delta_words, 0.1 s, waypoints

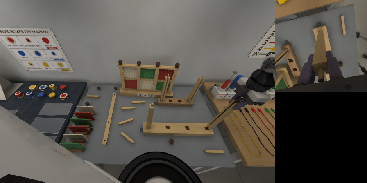R 447 423 299, 0 100 1, -3 1 -100, 23. Base. Head 26 48. Camera 1453, 0 74 67, 100 0 0

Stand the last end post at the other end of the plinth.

R left 2 down 16 away 2 close 23 B500500500 E499500
